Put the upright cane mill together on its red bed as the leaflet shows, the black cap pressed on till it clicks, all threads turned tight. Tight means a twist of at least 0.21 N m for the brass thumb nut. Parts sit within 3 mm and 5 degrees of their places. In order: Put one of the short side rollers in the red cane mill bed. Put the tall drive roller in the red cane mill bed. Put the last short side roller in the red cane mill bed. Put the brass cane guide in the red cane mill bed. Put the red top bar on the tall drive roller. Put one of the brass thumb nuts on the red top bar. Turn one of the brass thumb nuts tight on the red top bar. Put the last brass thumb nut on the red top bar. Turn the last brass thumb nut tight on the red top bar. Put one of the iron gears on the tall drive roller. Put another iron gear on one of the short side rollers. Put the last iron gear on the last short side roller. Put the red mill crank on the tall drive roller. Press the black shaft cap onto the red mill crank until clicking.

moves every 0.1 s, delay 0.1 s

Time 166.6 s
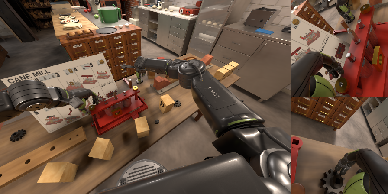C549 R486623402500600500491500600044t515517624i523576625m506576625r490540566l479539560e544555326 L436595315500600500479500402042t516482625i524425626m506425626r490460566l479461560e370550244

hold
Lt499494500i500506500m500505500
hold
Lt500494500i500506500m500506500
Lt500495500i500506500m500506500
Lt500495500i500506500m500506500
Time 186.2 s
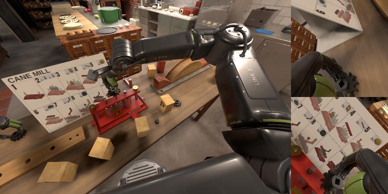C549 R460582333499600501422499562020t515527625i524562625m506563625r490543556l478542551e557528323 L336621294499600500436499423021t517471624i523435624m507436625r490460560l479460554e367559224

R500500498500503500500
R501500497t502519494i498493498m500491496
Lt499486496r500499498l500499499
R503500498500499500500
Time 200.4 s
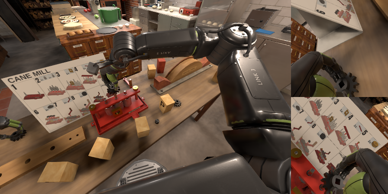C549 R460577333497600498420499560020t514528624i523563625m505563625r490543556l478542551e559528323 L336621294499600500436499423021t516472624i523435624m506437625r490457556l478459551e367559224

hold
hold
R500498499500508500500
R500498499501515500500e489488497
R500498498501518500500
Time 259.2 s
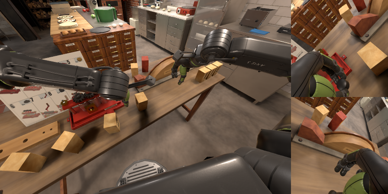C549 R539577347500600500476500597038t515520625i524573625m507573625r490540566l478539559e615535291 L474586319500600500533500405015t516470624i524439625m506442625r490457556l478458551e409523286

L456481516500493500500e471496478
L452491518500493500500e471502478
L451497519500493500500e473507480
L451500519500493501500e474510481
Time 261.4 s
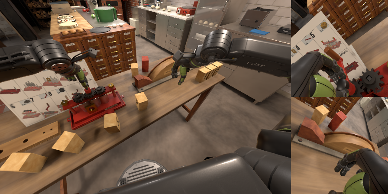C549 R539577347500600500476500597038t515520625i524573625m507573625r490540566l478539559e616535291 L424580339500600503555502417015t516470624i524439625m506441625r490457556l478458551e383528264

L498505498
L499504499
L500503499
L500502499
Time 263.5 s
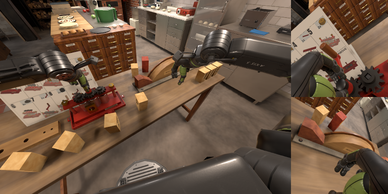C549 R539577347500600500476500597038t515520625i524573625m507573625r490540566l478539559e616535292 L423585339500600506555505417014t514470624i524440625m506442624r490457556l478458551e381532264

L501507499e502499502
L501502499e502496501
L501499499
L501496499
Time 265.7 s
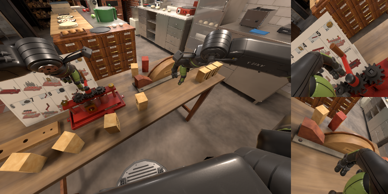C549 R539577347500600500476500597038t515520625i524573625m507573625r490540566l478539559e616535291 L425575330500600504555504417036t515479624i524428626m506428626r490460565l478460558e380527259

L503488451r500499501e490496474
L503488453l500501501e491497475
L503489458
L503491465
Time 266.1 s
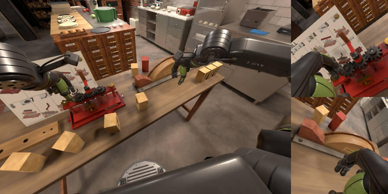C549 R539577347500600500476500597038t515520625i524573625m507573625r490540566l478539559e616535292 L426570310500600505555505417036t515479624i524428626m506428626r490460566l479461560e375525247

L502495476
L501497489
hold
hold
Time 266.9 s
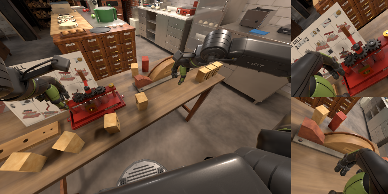C549 R539577347500600500476500597038t515520625i524573625m507573625r490540566l478539559e616535292 L427568302500600504555504417036t515479624i524428626m506428626r490460566l478461560e374525242

hold
hold
hold
hold
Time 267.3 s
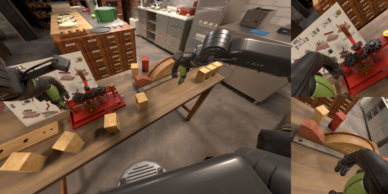C549 R539577347500600500476500597038t515520625i524573625m507573625r490540566l478539559e616535292 L427568302500600504555504417036t515479624i524428626m506428626r490460566l478461560e374525242

done
